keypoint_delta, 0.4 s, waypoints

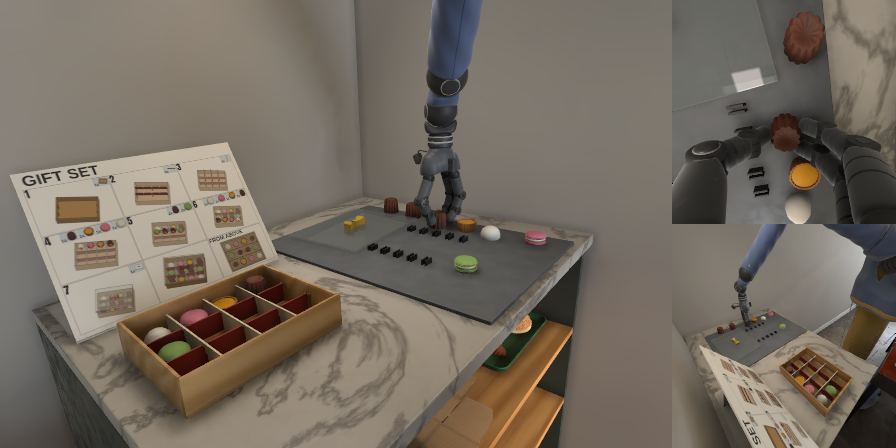R 246 325 1032, 0 100 1, 85 0 53, 30, tips 0 -27 176, 15 28 178, -15 24 177. Base. Camera 1225, -2 30 95, 100 6 0

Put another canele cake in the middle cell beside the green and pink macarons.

R501486500513500509486500492t500513496i500487497m500492499 B500500500
